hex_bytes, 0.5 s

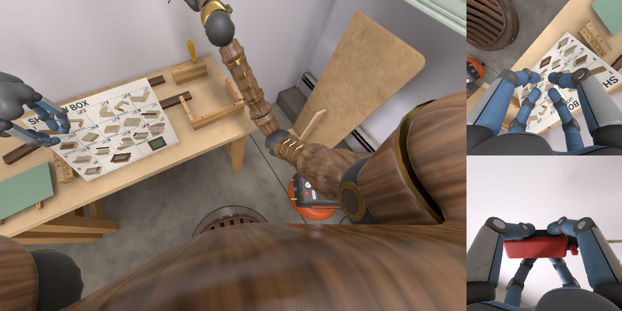R -138 229 774, -36 -23 90, -93 9 -35, 46, tips 0 -36 177, 30 -9 175, -10 29 173, -34 6 175. L -500 415 262, 0 100 0, -90 0 -44, 27, tips 0 23 179, 23 0 179, 0 -23 178, -24 0 179. Base. Camera 743, 0 91 42, 100 0 0

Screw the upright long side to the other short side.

87F92466F8109CD3CCD7D800800800800800800800800800800800800800800800800800800DB8800800800800800800800800800800800800800800800
